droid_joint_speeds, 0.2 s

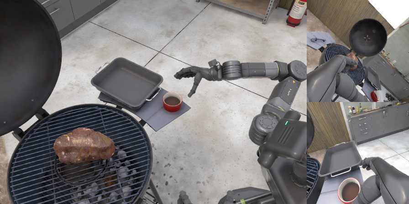R joints 105 139 -62 139 -105 57 -75, 347 -523 118, 72 16 -68, 22 -98 0, 96, tips 15 -16 121, 21 110 121, 4 110 123, -12 111 120, -28 109 99. L joints 94 31 -17 122 84 -77 103, 452 37 318, -17 -97 -19, -99 17 4, 96, tips 15 12 123, 21 -106 124, 4 -106 125, -13 -107 122, -28 -104 102. Torso joints 75. Camera 627 254 971, -12 -63 -77, -98 18 0

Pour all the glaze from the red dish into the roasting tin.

[0.01, 0.04, -0.10, 0.00, -0.03, -0.06, -0.06, 0.00, 0.000, 0.000, 0.000, 0.000, 0.000, 0.000, 0.000, 0.000, 0.000, 0.000, 0.000, 0.000, 0.002, -0.013, 0.002, 0.00, 0.00, 0.00, 0.00, 0.00, 0.00, 0.00, 0.00, 0.000, 0.000, 0.000, 0.000, 0.000, 0.000, 0.000, 0.000, 0.000, 0.000, 0.000, 0.000, 0.000, 0.000, 0.000, 0.000]
